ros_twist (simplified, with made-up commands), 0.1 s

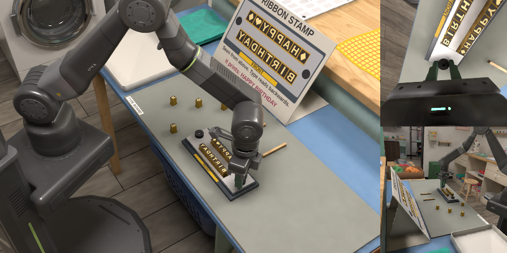R 242 -526 54, 0 0 -100, 99 15 0, 27. Base. Camera -471 -849 1072, 57 39 -72, 56 -83 -1

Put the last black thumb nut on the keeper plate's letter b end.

twist: {linear: {x: 0.000, y: 0.000, z: 0.000}, angular: {x: -0.02, y: 0.00, z: -2.01}}
gripper: {position: 0.000}
cmd_vel: {linear: {x: 0.000, y: 0.000}, angular: {z: 0.00}}
